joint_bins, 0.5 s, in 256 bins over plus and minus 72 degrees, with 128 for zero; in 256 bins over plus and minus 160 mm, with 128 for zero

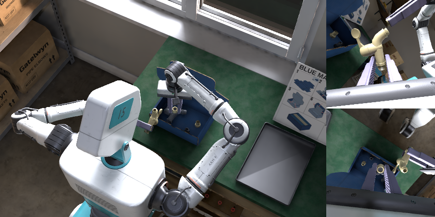R joints 109 17 -86 91 109 -97 -126, 422 -22 994, 0 2 -100, -39 92 2, 22. L joints 9 62 -36 121 146 -41 -31, 341 57 903, 9 -100 -3, -43 -7 90, 28. Torso joints 276. Base. Camera -399 -509 2549, 44 29 -85, 50 -86 -3

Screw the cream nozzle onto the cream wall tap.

129 111 131 125 130 130 121 0 128 128 128 128 128 128 128 0 128 128 128 128
